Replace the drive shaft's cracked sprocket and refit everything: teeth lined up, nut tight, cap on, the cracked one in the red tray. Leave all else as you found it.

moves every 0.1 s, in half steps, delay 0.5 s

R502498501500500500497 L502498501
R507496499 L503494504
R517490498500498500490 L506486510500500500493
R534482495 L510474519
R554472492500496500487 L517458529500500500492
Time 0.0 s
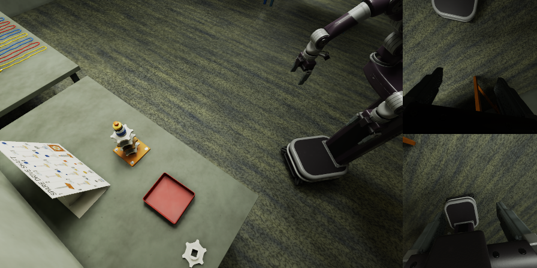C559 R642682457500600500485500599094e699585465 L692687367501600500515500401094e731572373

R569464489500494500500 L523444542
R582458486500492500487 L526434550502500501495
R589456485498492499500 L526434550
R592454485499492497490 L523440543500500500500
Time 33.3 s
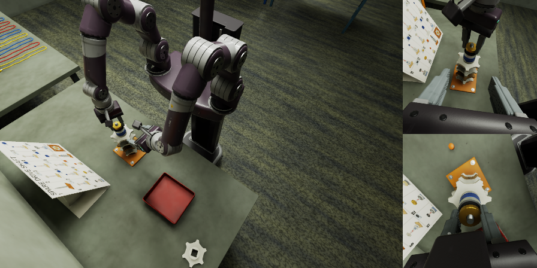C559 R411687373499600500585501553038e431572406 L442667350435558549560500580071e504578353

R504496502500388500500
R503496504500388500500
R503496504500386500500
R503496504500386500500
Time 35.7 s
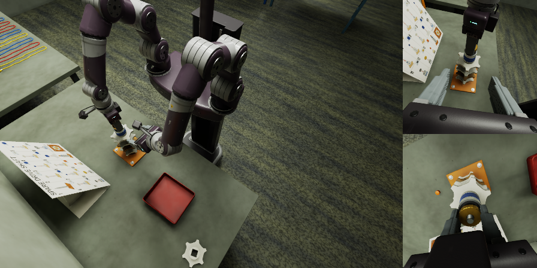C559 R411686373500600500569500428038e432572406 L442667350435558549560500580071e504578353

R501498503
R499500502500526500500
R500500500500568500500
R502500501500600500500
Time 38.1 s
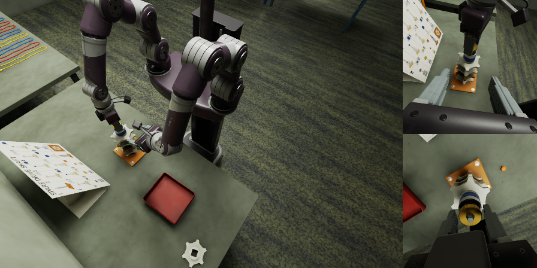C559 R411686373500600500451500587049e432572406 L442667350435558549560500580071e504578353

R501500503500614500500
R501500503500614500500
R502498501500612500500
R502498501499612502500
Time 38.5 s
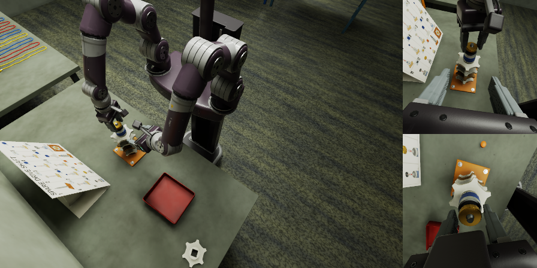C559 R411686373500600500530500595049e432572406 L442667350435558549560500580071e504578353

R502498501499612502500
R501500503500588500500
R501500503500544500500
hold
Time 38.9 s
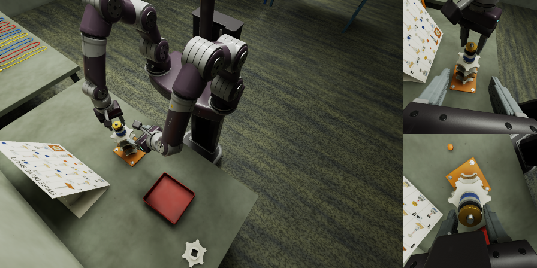C559 R411686373500600500586500552049e431572406 L442667350435558549560500580071e504578353

R502498501
R502498501500500500460
R502498501500500500460
R502498501500500500462
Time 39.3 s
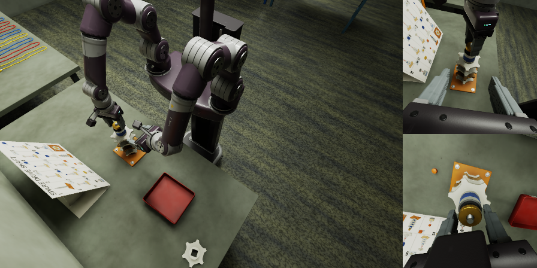C559 R411687373500600500597500475049e432572406 L442667350435558549560500580071e504578353

hold
R502498501500474500500
R502498501500432500500
R502496501500400500500
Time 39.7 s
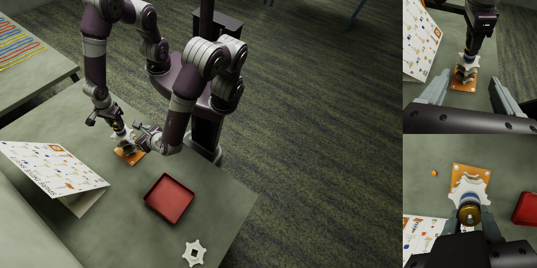C559 R411687373500600500596500473038e432572406 L442667350435558549560500580071e504578353

R502496501500388500500
R502496501500388500500
R502496501500388500500
R502496501500388500500
R502496501500386500500
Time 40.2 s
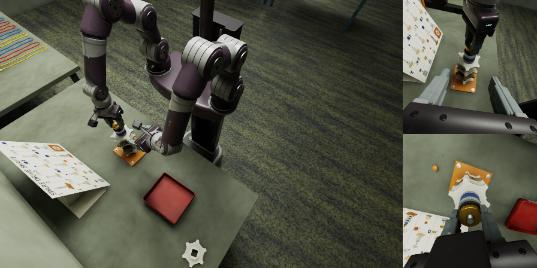C559 R411687373499600500599501487038e432572406 L442667350435558549560500580071e504578353

R502496501500386500500
R502496501500388500500
R502494501500388500500
R502494501500388500500
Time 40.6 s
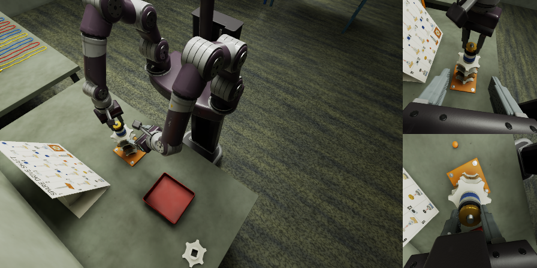C559 R411686373499600500572501570038e432572406 L442667350435558549560500580071e504578353

R501494503500388500500
R501494503500388500500
R501494503500386500500
R501494503500386500500
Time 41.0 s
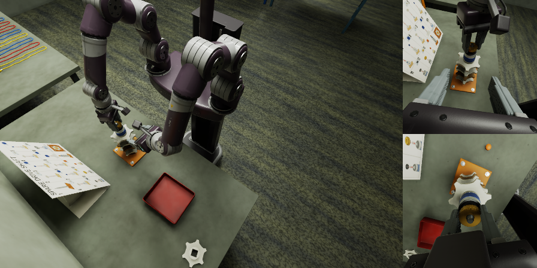C559 R411686373499600500498500600038e432572407 L442667350435558549560500580071e504578353

R501494503502388501500
R501494503502388501500
R501492503500388500500
R501492503500388500500
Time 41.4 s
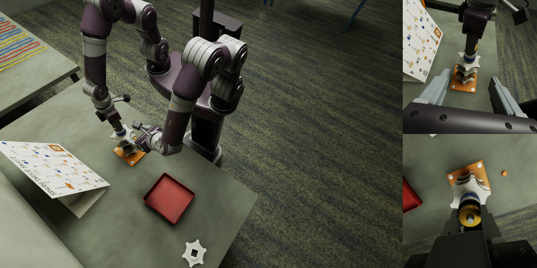C559 R411686373499600499433500574038e432572407 L442667350435558549560500580071e504578353

R501492503500388500500
R501492503500386500500
R501492503500386500500
R501492503500388500500
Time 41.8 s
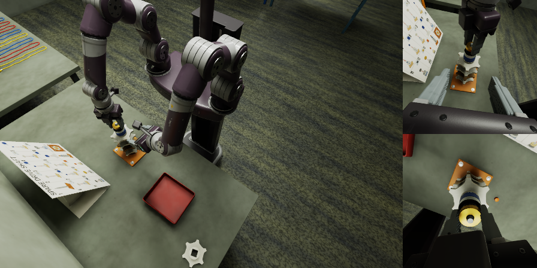C559 R411686373500600500400500490038e432572407 L442667350435558549560500580071e504578353

R501492503500388500500
R501492503500386500500
R501490503500386500500
R501490503500388500500
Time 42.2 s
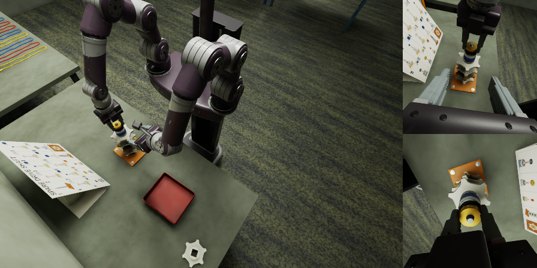C559 R411686373500600500439500420038e432572407 L442667350435558549560500580071e504578353

R501490503500412500500
R501490503500456500500
hold
hold
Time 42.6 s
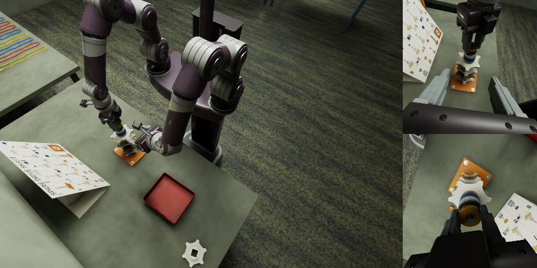C559 R411686373500600500517500402038e432572407 L442667350435558549560500580071e504578353

R502490501500500500512
hold
R503494504
R501500503500500500500
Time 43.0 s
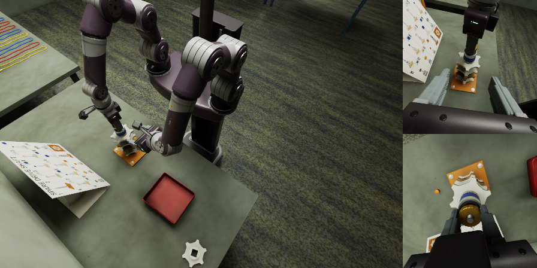C559 R411686373500600500570500429038e432572407 L442667350435558549560500580071e504578353

R499500502500508500500
R501500503500546500500
R503500504500586500500
R504500502500608500500
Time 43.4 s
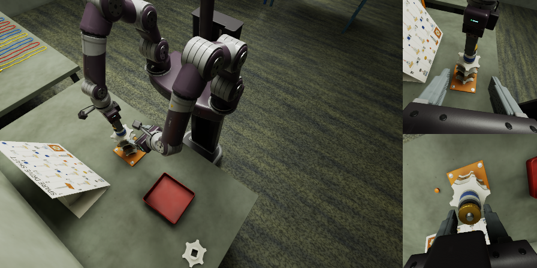C559 R411685373500600500570500429050e432571407 L442667350435558549560500580071e504578353

R502498501500612500500
R502498501500612500500
R501498503500612500500
R501500503502614501500
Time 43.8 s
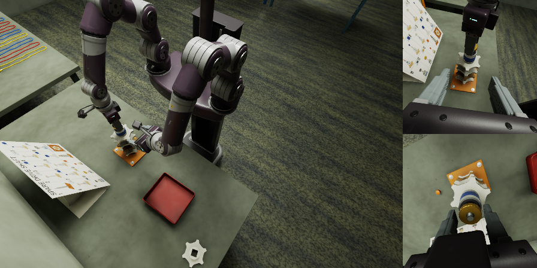C559 R410685373500600500560500420050e432571407 L442668350435558549560500580071e504578353

R502500501502614501500
R502498501500612500500
R502498501500612500500
R501500503500612500500
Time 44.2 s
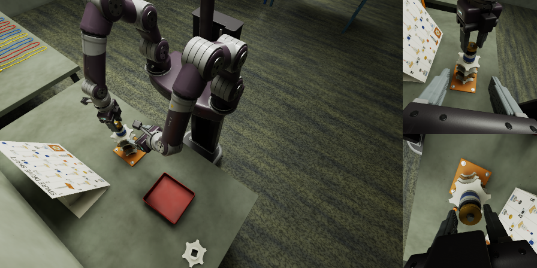C559 R411685373500600500485500401050e432571407 L442667350435558549560500580071e504578353

R501500503500612500500
R501498503500612500500
R502498501500612500500
R502498501500612500500
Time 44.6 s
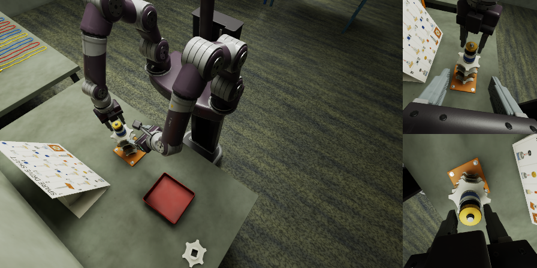C559 R411685373500600500423500436050e432572407 L442667350435558549560500580071e504578353

R502500501500612500500
R502500501500614500500
R502498501500612500500
R501498503500612500500
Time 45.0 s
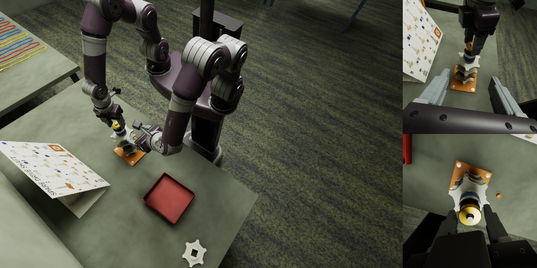C559 R411686373500600500401500513050e432572407 L442667350435558549560500580071e504578353

R501498503499612502500
R501500503500612500500
R502500501500612500500
R502498501500614500500
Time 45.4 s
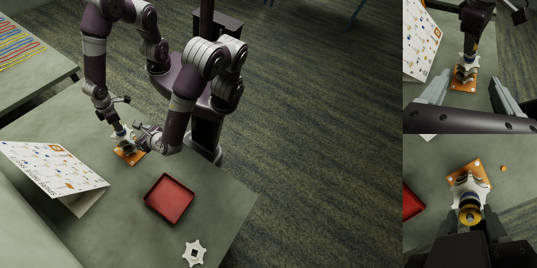C559 R411686373500600500451500587050e432572407 L442667350435558549560500580071e504578353

R502498501500612500500
R502498501500612500500
R501500503500612500500
R501500503499612502500
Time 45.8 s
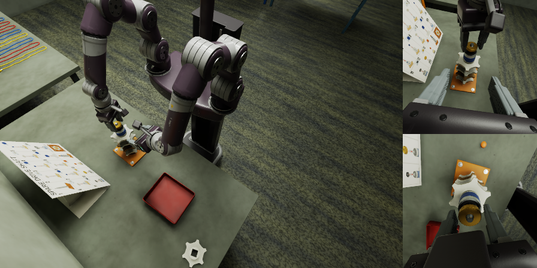C559 R411686373500600500530500595050e432572407 L442667350435558549560500580071e504578353

R501500503501606503500
R502498501500568500500
hold
hold
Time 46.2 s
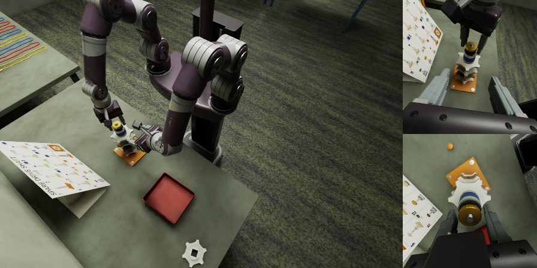C559 R411686373500600500590500543050e432572407 L442667350435558549560500580071e504578353

R502498501500500500460
R502498501500500500460
R502498501500500500462
hold
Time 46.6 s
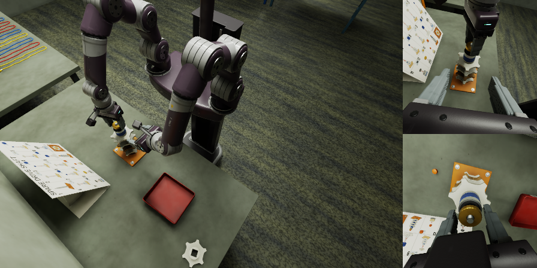C559 R411686373500600500597500475050e432572407 L442667350435558549560500580071e504578353

R502498501500492500500
R502498501500456500500
R502498501500418500500
R502498501500398500500
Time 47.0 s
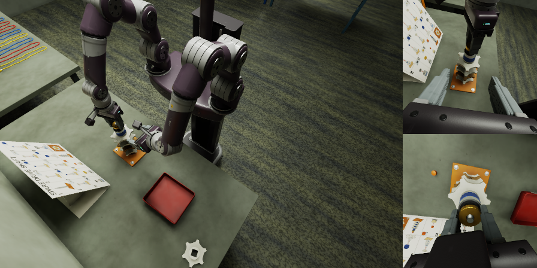C559 R411686373500600500596500473038e432572407 L442667350435558549560500580071e504578353

R502496501500394500500
R502496501500392500500
R502496501500392500500
R502496501500394500500
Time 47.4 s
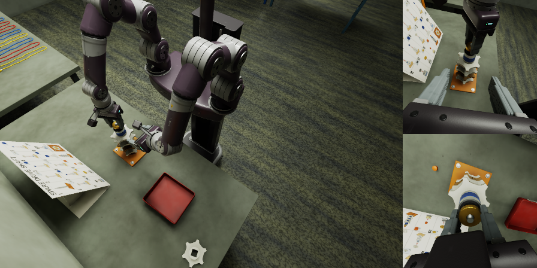C559 R411686373500600500600500494038e432572407 L442667350435558549560500580071e504578353

R502496501500394500500
R502496501500394500500
R502494501500392500500
R502494501500392500500
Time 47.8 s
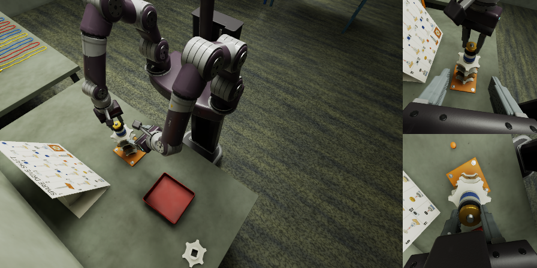C559 R411686373500600500575500566038e432572407 L442667350435558549560500580071e504578353

R502494501500394500500
R502494501500394500500
R501494503500392500500
R501494503500392500500
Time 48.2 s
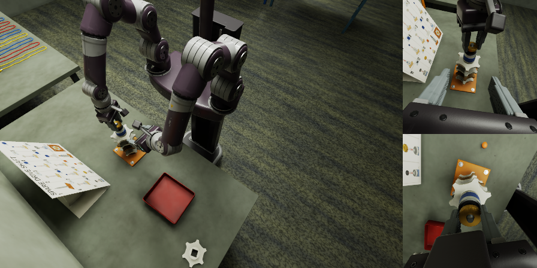C559 R411686373499600500507500600038e432572407 L442667350435558549560500580071e504578353

R501492503500394500500
R501492503500394500500
R501492503500394500500
R503496504500394500500
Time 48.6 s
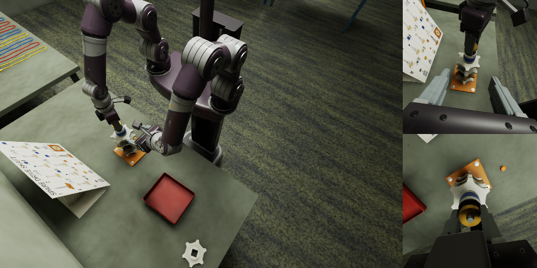C559 R411686373499600500435500576038e432572407 L442667350435558549560500580071e504578353

R502498501500400500500
R502498501500436500500
R502498501500476500500
hold
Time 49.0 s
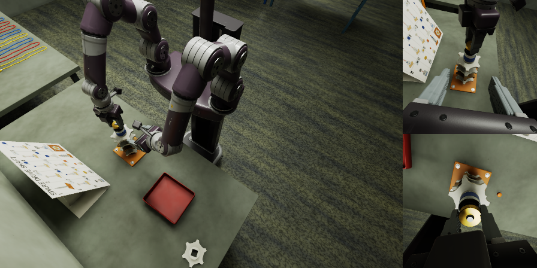C559 R411685373499600500402499518038e432571407 L442667350435558549560500580071e504578353

hold
R501490503
R501482503
R502470501
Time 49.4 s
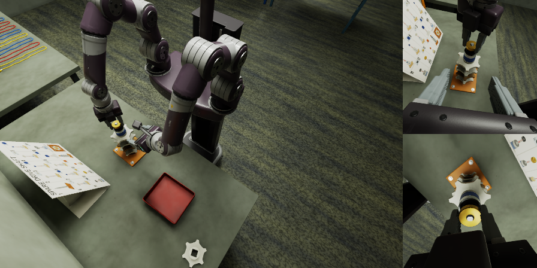C559 R411685373500600500412499453038e432571408 L442667350435558549560500580071e504578353

R502464501
R501466503
R501476503
hold
hold
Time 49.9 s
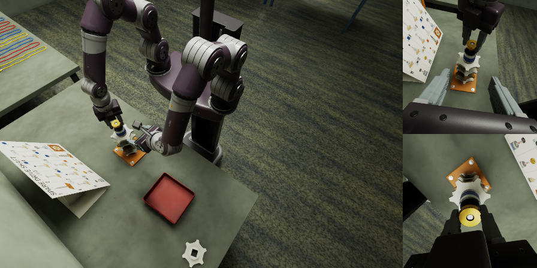C559 R411683373500600500412499453038e433570409 L442667350435558549560500580071e504578353

R502498501
hold
R501498503
R488498505
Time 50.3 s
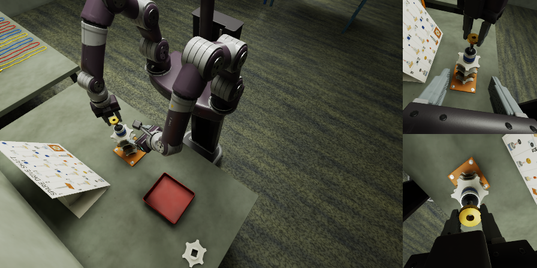C559 R411677373500600500412499453038e435568412 L442667350435558549560500580071e504578353

R471498508
R444498512500504500500
R422500516500506500500
R407514519500506500500
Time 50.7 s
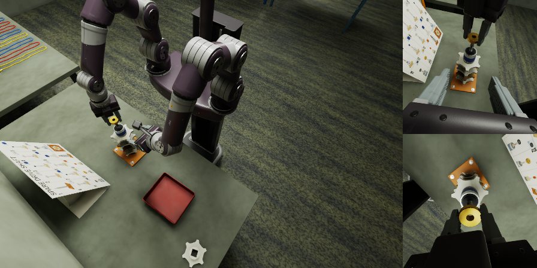C559 R411677373500600500412499453038e435567412 L442667350435558549560500580071e504578353

R404534520501506503500
R421564517501508503500
R443588513501508503500
R461602509498506504500
